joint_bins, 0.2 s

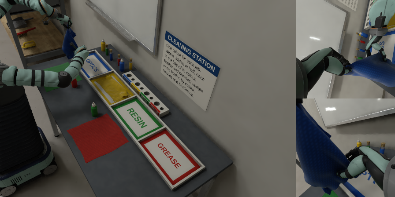R joints 77 40 -60 76 -81 35 -158, 619 42 126, -29 80 -53, 94 34 0, 31, tips 13 15 105, 18 66 106, 4 53 106. L joints 119 57 -81 103 92 -84 68, 597 80 291, 29 27 -92, -86 50 -13, 0, tips 13 -31 105, 18 -43 106, 3 -42 105. Torso joints 171. Base. Camera 95 -1402 1066, 47 56 -68, 80 -60 7

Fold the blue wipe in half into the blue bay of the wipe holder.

128 128 128 128 128 128 128 65 128 131 127 128 125 127 128 125 127 128 128 128 128 128 128 128 0 128 128 128 128 128 128 128 128 128 128 128 128 128
